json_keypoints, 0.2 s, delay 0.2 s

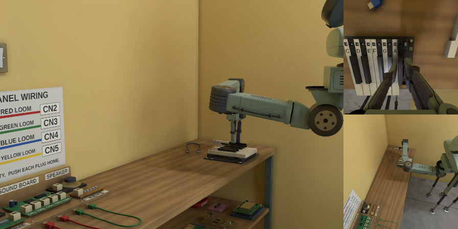R 571 -410 70, 1 -1 -100, -29 -96 1, 18. Base. Camera 379 1469 440, 25 -96 -14, -97 -25 0
{"arm": {"points": [569.9, -409.1, 190.4, 576.4, -392.5, 70.2, 565.4, -428.5, 70.5]}, "base": [0.0, 0.0, 0.000]}

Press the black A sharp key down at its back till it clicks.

{"arm": {"points": [579.9, -401.5, 190.8, 620.1, -394.6, 76.3, 609.0, -430.6, 76.5]}, "base": [0.1, 0.0, 0.000]}
